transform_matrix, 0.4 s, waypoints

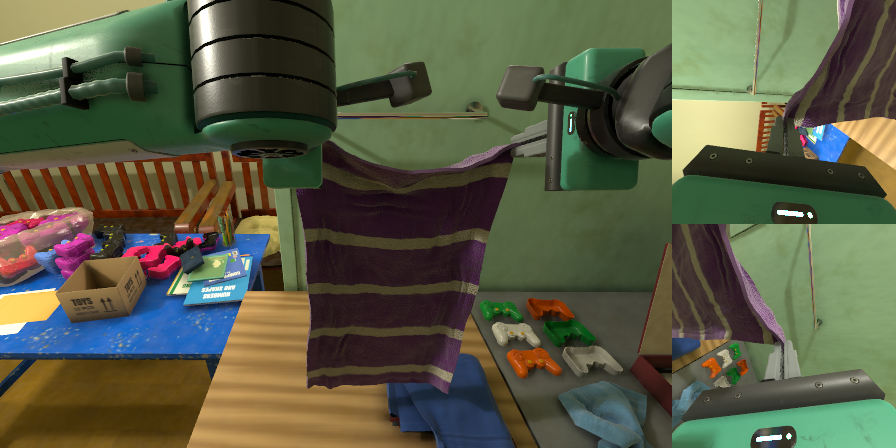R 514 -221 1370, 91 0 -42, 42 0 91, 3. L 516 36 1372, 91 1 -41, -41 -1 -91, 3. Base. Head 0 29. Camera 146 -1 1468, 88 0 -48, 0 -100 0
right matrix: -0.003 0.417 0.909 0.514 1.000 0.004 0.002 -0.221 -0.003 0.909 -0.417 1.370; gripper: 0.003
left matrix: 0.009 -0.414 0.910 0.516 -1.000 -0.007 0.006 0.036 0.004 -0.910 -0.414 1.372; gripper: 0.003
base: 0.000 0.000 0.000
head: 0.001 0.499

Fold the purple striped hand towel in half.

right matrix: -0.003 0.418 0.908 0.514 1.000 0.004 0.002 -0.221 -0.003 0.908 -0.418 1.370; gripper: 0.000
left matrix: 0.008 -0.414 0.910 0.516 -1.000 -0.007 0.006 0.036 0.004 -0.910 -0.414 1.372; gripper: 0.000
